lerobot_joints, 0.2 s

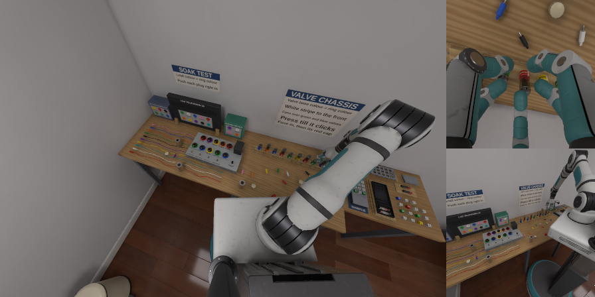R joints 51 51 91 0 39 -83, 426 -450 199, -1 0 -100, 85 53 0, 35, tips 0 -26 146, 24 -8 146, 15 21 146, -15 21 146, -24 -8 146. Torso joints 883. Base. Camera 12 183 1017, 55 -1 -84, -2 -100 0
{"j1.pos": 50.8, "j2.pos": 50.7, "j3.pos": 90.8, "j4.pos": -0.1, "j5.pos": 38.7, "j6.pos": -83.1, "grip.pos": 22, "thumb_x.pos": 0.0, "thumb_y.pos": -26.2, "thumb_z.pos": 146.4, "index_x.pos": 24.2, "index_y.pos": -8.2, "index_z.pos": 146.5, "middle_x.pos": 15.0, "middle_y.pos": 20.6, "middle_z.pos": 146.2, "ring_x.pos": -14.9, "ring_y.pos": 20.6, "ring_z.pos": 146.2, "little_x.pos": -24.2, "little_y.pos": -8.2, "little_z.pos": 146.5, "t1.pos": 883.1, "forward.pos": 0.0, "left.pos": 0.0, "turn_left.pos": 0.0}

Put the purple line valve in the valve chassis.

{"j1.pos": 51.8, "j2.pos": 58.0, "j3.pos": 79.4, "j4.pos": 0.3, "j5.pos": 42.5, "j6.pos": -81.9, "grip.pos": 23, "thumb_x.pos": 0.0, "thumb_y.pos": -26.9, "thumb_z.pos": 147.0, "index_x.pos": 24.6, "index_y.pos": -8.2, "index_z.pos": 146.6, "middle_x.pos": 15.1, "middle_y.pos": 20.9, "middle_z.pos": 146.4, "ring_x.pos": -15.0, "ring_y.pos": 20.9, "ring_z.pos": 146.4, "little_x.pos": -24.5, "little_y.pos": -8.2, "little_z.pos": 146.6, "t1.pos": 883.1, "forward.pos": 0.0, "left.pos": 0.0, "turn_left.pos": 0.0}
